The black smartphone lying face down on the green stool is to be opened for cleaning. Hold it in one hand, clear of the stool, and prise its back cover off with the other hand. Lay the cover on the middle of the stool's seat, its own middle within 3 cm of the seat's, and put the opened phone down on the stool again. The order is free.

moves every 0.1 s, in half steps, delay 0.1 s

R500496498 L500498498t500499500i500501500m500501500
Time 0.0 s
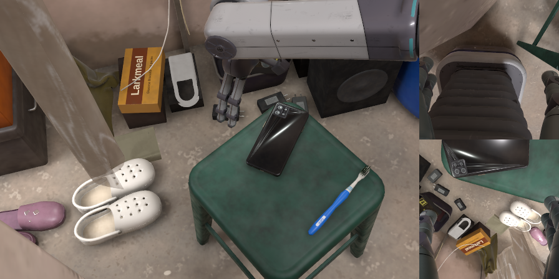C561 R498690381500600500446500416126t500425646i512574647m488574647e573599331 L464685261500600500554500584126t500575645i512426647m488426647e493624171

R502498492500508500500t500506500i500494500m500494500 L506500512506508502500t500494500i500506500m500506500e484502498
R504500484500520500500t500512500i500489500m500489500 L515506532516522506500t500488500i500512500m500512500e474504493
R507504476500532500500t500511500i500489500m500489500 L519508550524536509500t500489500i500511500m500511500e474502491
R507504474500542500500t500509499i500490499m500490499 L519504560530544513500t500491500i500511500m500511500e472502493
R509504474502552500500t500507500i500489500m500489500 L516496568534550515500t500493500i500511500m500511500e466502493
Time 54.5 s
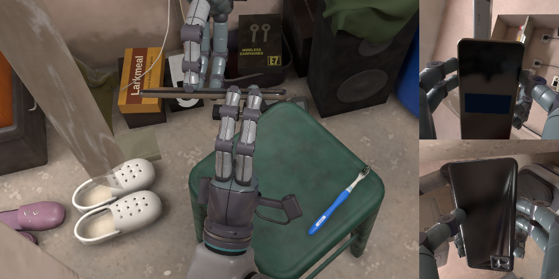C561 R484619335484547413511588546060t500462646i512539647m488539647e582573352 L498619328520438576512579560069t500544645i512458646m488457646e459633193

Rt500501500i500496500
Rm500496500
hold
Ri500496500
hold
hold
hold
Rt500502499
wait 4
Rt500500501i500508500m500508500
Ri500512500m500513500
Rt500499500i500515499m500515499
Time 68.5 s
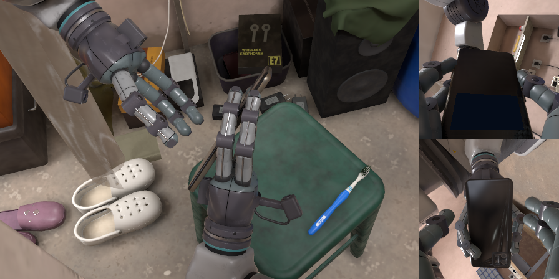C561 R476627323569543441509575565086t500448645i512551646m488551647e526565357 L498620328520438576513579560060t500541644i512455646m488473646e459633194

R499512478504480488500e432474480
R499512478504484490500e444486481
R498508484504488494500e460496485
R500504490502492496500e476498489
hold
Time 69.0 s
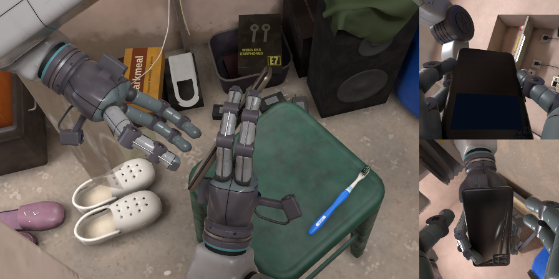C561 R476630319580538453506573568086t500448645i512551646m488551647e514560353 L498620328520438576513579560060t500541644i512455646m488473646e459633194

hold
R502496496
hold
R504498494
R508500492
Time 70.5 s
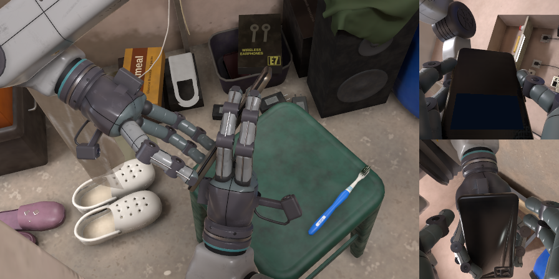C561 R481633316579537452507573568086t500448645i512551646m488551647e517561355 L498620328520438576513579560060t500541644i512455646m488473646e459633194

R508502492
R506500494
R504498496
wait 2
Rt500506500i500496500m500497500
Rt500512500i500491500m500491500
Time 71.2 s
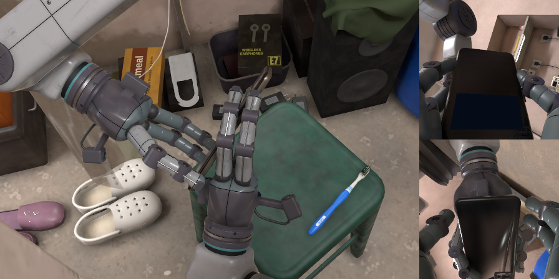C561 R483633315579537452507573568084t500449645i512550646m488551647e518562355 L498620328520438576513579560060t500541644i512455646m488473646e459633194

Rt500513500i500488500m500488500
Rt500497500i500488500m500488500
Rt500496500i500499500m500499500
Rt500509500i500493500m500494500
Rt500523498i500488499m500488499
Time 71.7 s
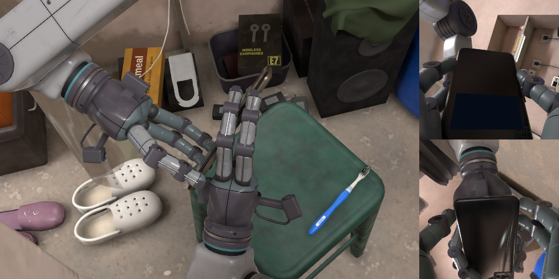C561 R483633315579537452507573568073t500452646i512542647m488543647e518562355 L498620328520439576513579560060t500541644i512455646m488473646e459633194

Rt500527496i500479497m500480497
Rm500479497
Rt500527495i500475496m500475496
hold
Rm500476496
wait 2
Lt500475495i500528496m500503500
Lt500493499i500509500m500501500
Lt500501500i500499500m500499500
Lt500501500i500499500m500499500
Lt500501500i500498500m500498500
Lt500501500i500498500m500497500
Lt500505500i500494500m500491500
Lt500512500i500490500m500477500
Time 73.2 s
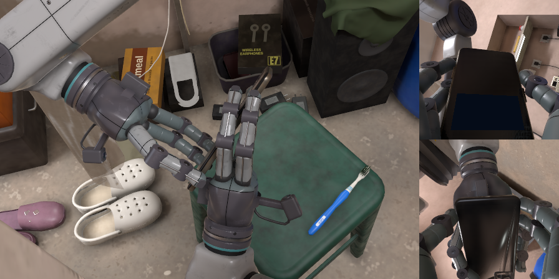C561 R483633315579537452507573568070t500455646i512542647m488542647e518562355 L498620328520439576513579560069t500546645i512451646m488468646e459633194

Lt500515501i500486500m500472500
Lt500510501m500480500
Li500495500m500491500
Li500501500
Li500503500
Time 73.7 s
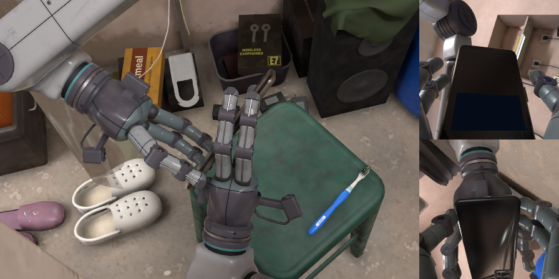C561 R483634315579537452507573568070t500455646i512542647m488542647e518562355 L498620328520439576513579560102t500559646i512438646m488442647e459633194

Li500504500
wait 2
R496494502500504504500
R490490506500510508500
R488488508502514510500
R488488510502516510500
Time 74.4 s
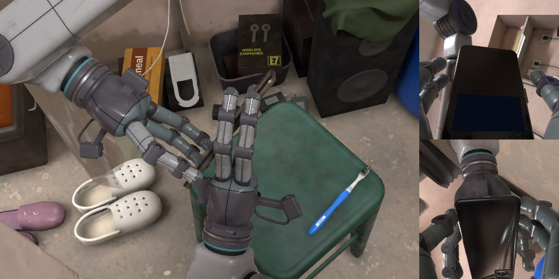C561 R481633316575540448508573568070t500455646i512542647m488542647e521561356 L498620328520439576513579560100t500559646i512442646m488442647e459633194

R488486514500518512500
R486484516500520514500
R488482518502522516500
R490480520502524516500
R495476522502524518500
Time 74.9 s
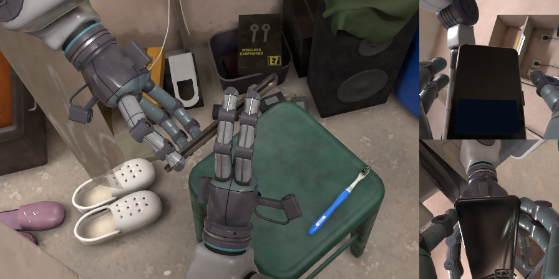C561 R477629321556551434511574566070t500455646i512542647m488542647e531558359 L498620328520439576513579560100t500559646i512442646m488442647e459633194

R501474524502524518500e556482509
R509474526500524518500
R515472524500526518500
R521474522500526518500
R525474523502524518500
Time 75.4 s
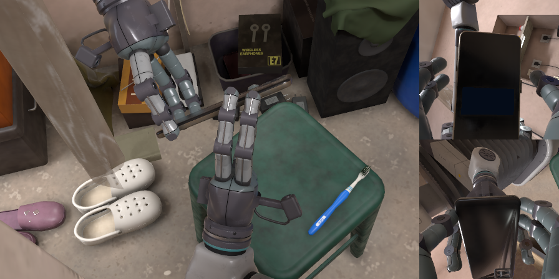C561 R479623328528558424512576563070t500455646i512542647m488542647e552554361 L498620328520439576513579560100t500559646i512442646m488442647e459633194

R526476519502524516500
R526480515500524516500
R524484513500522516500
R520486510500520514500
R516486508500518512500
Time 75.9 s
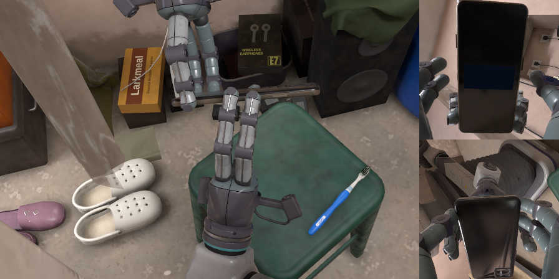C561 R484619332504561421513578561070t500455646i512542647m488542647e573554357 L498620328520439576513579560100t500559646i512442646m488442647e459633194

R514488506500516512500
R510490504500514510500
R508492502500512508500
R504494502
hold
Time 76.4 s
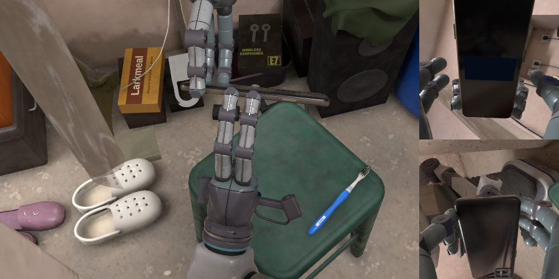C561 R487618334487561422514579559070t500455646i512542647m488542647e583555354 L498620328520439576513579560100t500559646i512442646m488442647e459633194

R500496498500500500500
hold
Lt500498500i500504500m500503500
L502494498500498498500t500492500i500509500m500508500
L502494500500496496500t500489500i500513500m500512500
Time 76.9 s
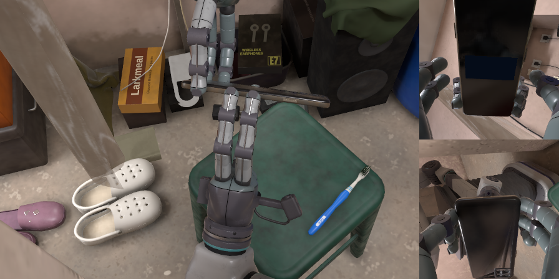C561 R487618334487561422513579559070t500455646i512542647m488542647e583555354 L498619328519439577513579560094t500557646i512446646m488445647e460633194

Lt500490500i500513500m500512500
L502496498t500493500i500513500m500512500
Lt500495500i500512500m500512500
Lt500505500i500499500m500507500
Lt500495500i500506499
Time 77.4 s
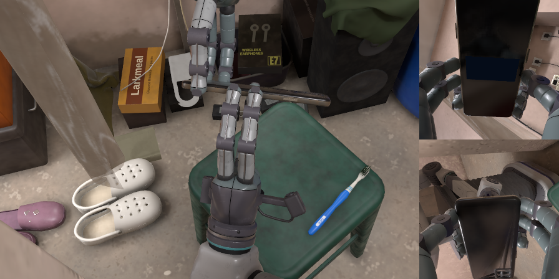C561 R487618335487561422513579559070t500455646i512542647m488542647e583555354 L498619328517438577513579560074t500550646i512458646m488459647e461633194

Lt500483499i500513499m500512499
Lt500474497i500521497m500520497
Lm500521496
Lt500473496i500525496m500525495
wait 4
R500496496t500522496i500480497m500480497
Rt500508500i500492500m500492500
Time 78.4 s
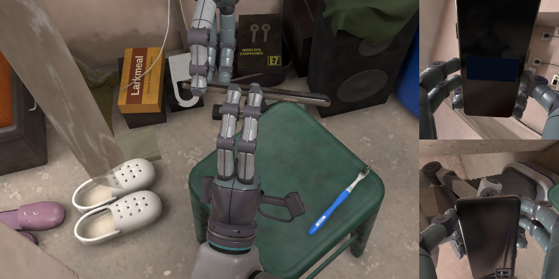C561 R487618334487561422513579559070t500455645i512542647m488542647e583555354 L498619328517438577513579560070t500547646i512460646m488460646e461633194

Rt500499500i500501500m500501500
Rt500499500i500501500m500501500
Rt500498500i500501500m500501500
Rt500498500i500501500m500501500
Rt500496500i500504500m500504500
Rt500497500i500504500
Ri500504500
Ri500501500
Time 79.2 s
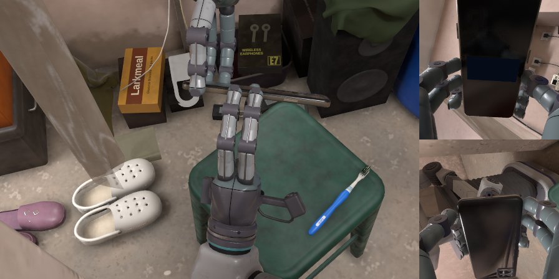C561 R487618334487561422514579559082t500450646i512549647m488549647e583555354 L498620328517438577513579560070t500548646i512461646m488461646e461633194

hold
R508496498500502502500
R516496496498504506500
R520496496494504506500
R520496496494504506500
R512496496
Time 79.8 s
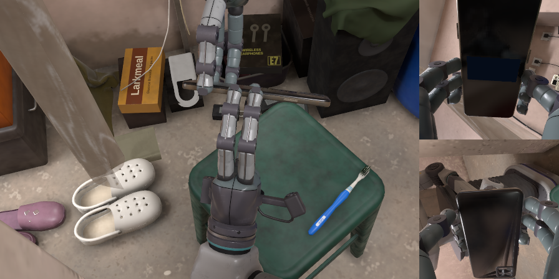C561 R490617334483558420512582557082t500450646i512549647m488549647e588555351 L498619328517438577513579560070t500548645i512461646m488461646e461633194

hold
hold
R502498500500498500500t500503500i500498500m500499500
R504500500498498500500t500505500i500495500m500493500
Rm500491500
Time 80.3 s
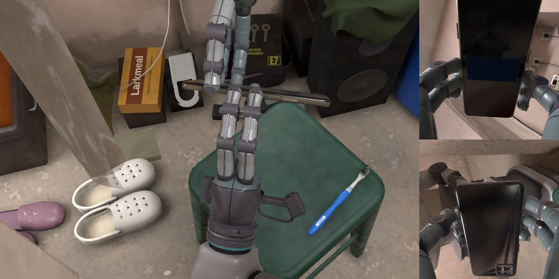C561 R491618334482557420511582556080t500451646i512548647m488549647e588556351 L498619328517438577513579560070t500548645i512461646m488461646e461633194

R500498498i500495500m500496500
Rt500497500i500495500m500501500
R500496498t500498500i500499500m500500499
Rt500505500i500497500m500495500
Rt500512499i500492499m500491499
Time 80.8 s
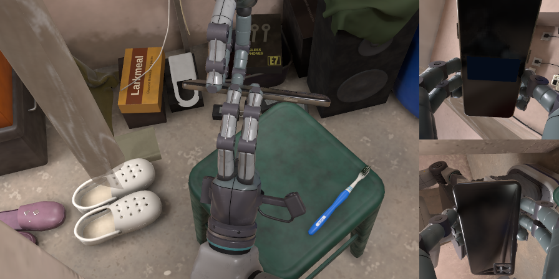C561 R491618334482556419511583555072t500454645i512543647m488543647e588556351 L498619328517438577513579560070t500548645i512461646m488461646e461633194

Rt500515499i500489499m500488499
Rt500513499i500489499
Rt500515499i500486499m500486499
hold
Rt500518498i500485498m500485498
Rt500520497i500484498m500484498
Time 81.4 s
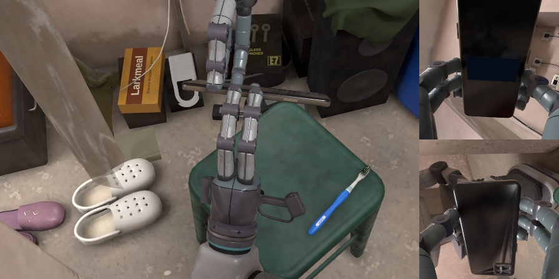C561 R491618335482556419511583555070t500455645i512542647m488542647e588556351 L498619328517438577513578561070t500548646i512461646m488461646e461633194

L500496498500500500500
Ri500484498m500484498
Rt500518498m500483498
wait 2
Rt500509499i500492499m500492499
Rt500501500i500501500m500501500
Rt500499500
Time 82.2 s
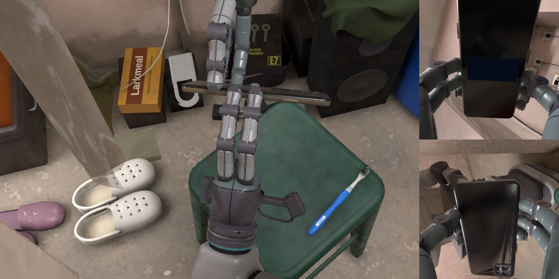C561 R491618335482556419511583555069t500456645i512542647m488542647e588556351 L498619328517437576513578561070t500548646i512461646m488461646e461633194

Rt500498500i500501500m500501500
Rt500498500i500501500m500501500
Rt500497500i500502500m500502500
Rt500495500i500505500m500505500
hold
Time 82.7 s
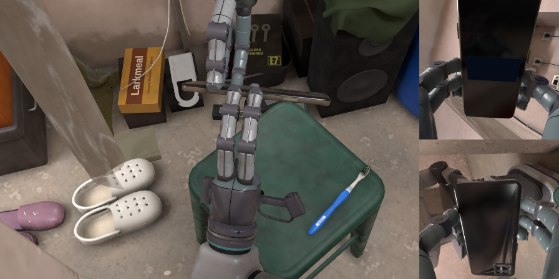C561 R491618334482556419511583555077t500452645i512546647m488546647e588556351 L498619328517438577513579561069t500548645i512461646m488461646e461633194

Rt500498501i500503500m500503500
Rt500500501m500501500
hold
Rt500501500
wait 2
Lt500477498i500518497m500518498
Lt500482499i500515498m500515499
Lt500485499i500513498m500512499
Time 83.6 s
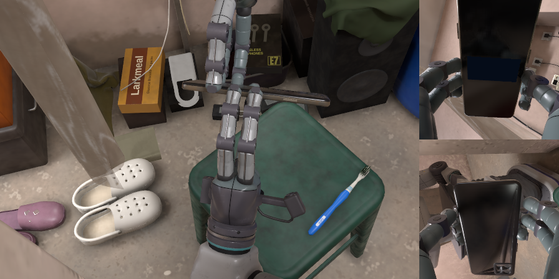C561 R491618334482556419511583555081t500451646i512548647m488549647e588556351 L498619328517438577513579561070t500548646i512461646m488461647e461633194

Lt500487499i500511499m500511499
Lt500488500i500509499m500509499
Lt500489500i500508499m500508499
Lt500490500m500507499
Li500507499
Lt500491500m500506499
hold
Li500506500
Lt500491500
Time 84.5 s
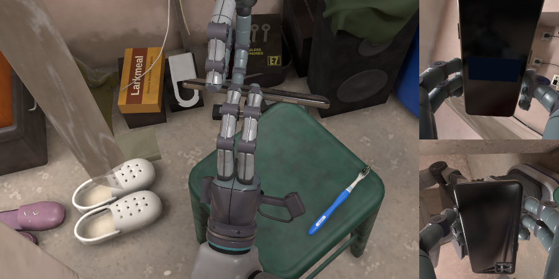C561 R491618334482556419511583555081t500451646i512548647m488549647e588556351 L498619328517438577513579561071t500550645i512461646m488461647e461633194

hold
hold
Lt500492500i500506499m500505500
hold
hold
R500498498502500502500 Lt500484499i500510499m500511499
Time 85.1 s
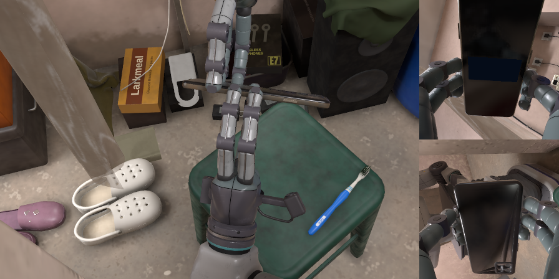C561 R491618334482556419511583555081t500451646i512548647m488549647e588556351 L498619328517438577513579561072t500550645i512461646m488461647e461633194

R500500496504500502500 Lt500474497i500517497m500518497
Lt500469496i500521496m500521496
Li500522496m500522496
R500496498
Li500523496
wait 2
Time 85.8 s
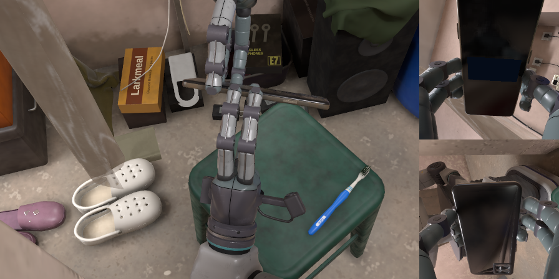C561 R491618334482557420511582557081t500451646i512548647m488548647e588556351 L498619328517438577513579561070t500548645i512462646m488461647e461633194

Rt500504500i500495500m500495500
hold
Rt500504500i500495500m500495500
Rt500498500i500495500m500495500
Ri500500499m500495500
Rt500506500i500496500
Rt500515499i500490499m500490499
Rt500520498i500485499m500486498
Rm500485498
Rt500521497i500483498m500482498
